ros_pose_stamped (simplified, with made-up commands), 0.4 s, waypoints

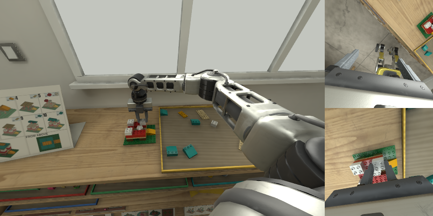R 534 -197 80, 1 -1 -100, -48 -88 0, 31. L 338 221 397, 0 0 -100, 0 -100 0, 110. Base. Head -33 35. Camera 114 -48 459, 69 -45 -57, -54 -84 0
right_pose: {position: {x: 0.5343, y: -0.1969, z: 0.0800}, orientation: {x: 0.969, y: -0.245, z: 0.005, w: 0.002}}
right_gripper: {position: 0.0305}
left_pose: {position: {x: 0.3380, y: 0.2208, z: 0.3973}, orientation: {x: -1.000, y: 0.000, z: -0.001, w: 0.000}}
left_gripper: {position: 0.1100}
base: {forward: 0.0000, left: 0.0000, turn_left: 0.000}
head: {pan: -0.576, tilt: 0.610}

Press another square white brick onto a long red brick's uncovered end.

right_pose: {position: {x: 0.5345, y: -0.1968, z: 0.0774}, orientation: {x: 0.969, y: -0.245, z: 0.005, w: 0.002}}
right_gripper: {position: 0.0425}
left_pose: {position: {x: 0.3378, y: 0.2209, z: 0.3971}, orientation: {x: -1.000, y: 0.000, z: -0.001, w: 0.000}}
